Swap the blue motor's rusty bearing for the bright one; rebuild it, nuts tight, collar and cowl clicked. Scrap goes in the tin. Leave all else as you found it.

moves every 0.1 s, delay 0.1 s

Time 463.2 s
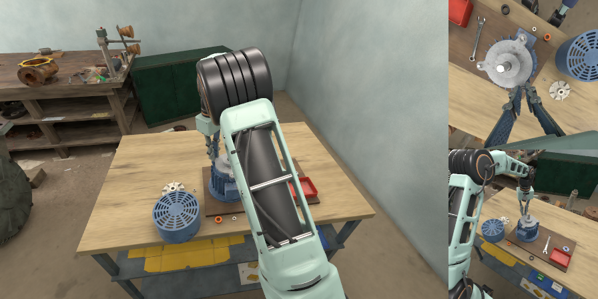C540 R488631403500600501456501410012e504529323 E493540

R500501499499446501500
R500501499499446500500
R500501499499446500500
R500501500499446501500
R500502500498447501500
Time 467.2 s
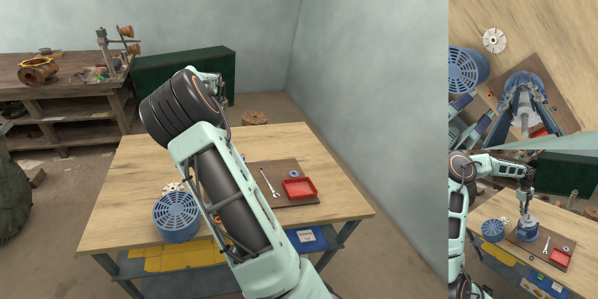C540 R488631403500600500535500594022e482538318 E493540

R500500500500511500500
R500500500
R499500500500500500478
hold
hold
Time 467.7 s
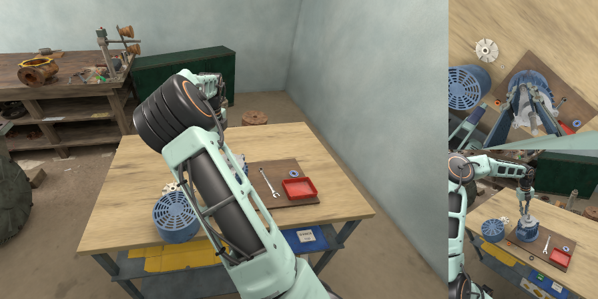C540 R487631403500600500545500589014e482538318 E493540

hold
hold
hold
hold
hold
R501500500500477500500
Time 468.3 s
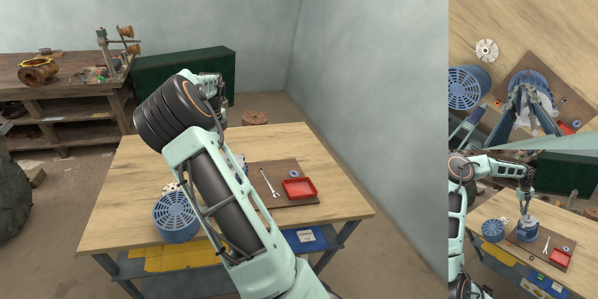C540 R487631403500600500544500590012e482538318 E493540

R501500500500455500500
R501501500499447500500
R501501500499446500500
R501501500499447500500
R501501500499446501500e511494503
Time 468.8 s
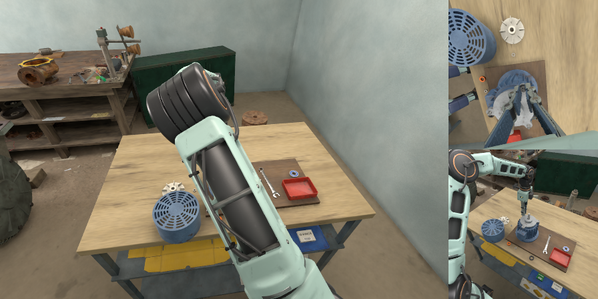C540 R488631403500600501455500589012e488534319 E493540

R501501500499446501500
R500501500499447500500
R500501500499447500500
R500501500499446500500
R500501500499446500500
